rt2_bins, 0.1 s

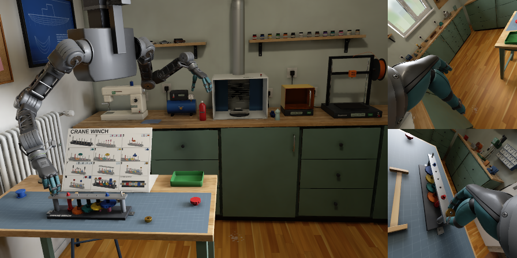R 269 -565 102, -1 0 -100, 98 -17 -1, 20, tips 15 30 124, 24 65 125, 7 64 125, -10 42 57. L 303 438 354, 0 0 -100, -100 0 0, 96, tips 15 12 123, 21 -106 124, 4 -106 125, -13 -107 122. Base. Camera 1408 -1139 660, -57 77 -28, 81 58 -5

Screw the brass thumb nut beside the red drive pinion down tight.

0 128 128 128 128 128 110 244 128 128 128 128 128 128 128 128 128 128 129 127 128 128 128 128 128 128 0 128 128 128 128 128 128 128 128 128 128 128 128 128 128 128
